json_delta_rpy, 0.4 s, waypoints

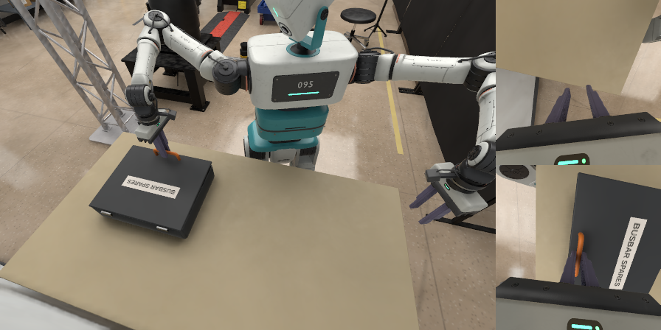R 149 -510 130, 1 -1 -100, 93 -36 1, 12. L 505 302 152, 0 0 -100, -100 -1 0, 40. Base. Camera 746 -230 780, -61 4 -79, 10 99 -2

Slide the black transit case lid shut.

{"right": {"position": {"x": -1.0, "y": 1.8, "z": -2.3}, "rotation": {"roll": 0.3, "pitch": 0.2, "yaw": -0.2}, "grip": 0.08}, "left": {"position": {"x": -0.1, "y": 0.3, "z": 0.3}}}
